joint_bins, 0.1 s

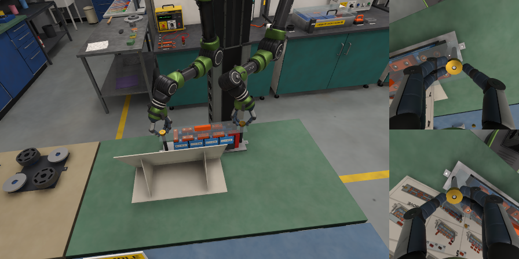R joints 54 -15 113 -8 -59 -167, 275 -515 149, 0 0 -100, -41 91 0, 25, tips 0 -23 146, 12 19 147, -12 20 147. L joints -60 15 80 -38 -110 -74, 359 -134 149, -1 0 -100, 57 82 0, 28, tips 0 24 145, 12 -20 146, -12 -20 146. Torso joints 813. Base. Camera 1054 -543 859, -71 17 -69, 30 95 -7

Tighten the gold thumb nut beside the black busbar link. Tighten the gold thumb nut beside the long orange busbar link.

128 128 128 128 128 128 18 128 135 126 128 125 126 128 125 127 128 128 128 128 128 128 50 128 128 128 128 129 128 128 127 128 128 128 128 128
